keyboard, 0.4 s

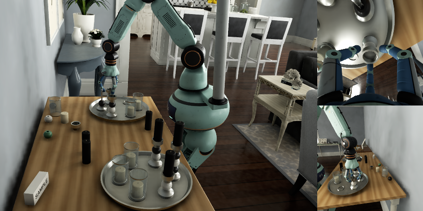R -226 562 1495, 0 100 0, -54 0 84, 51, tips 0 -34 146, 29 16 146, -29 17 146. Base. Camera 650, 4 39 92, 100 -9 0

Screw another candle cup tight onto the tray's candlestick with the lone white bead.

> q45 x1 thumb 0 0 1
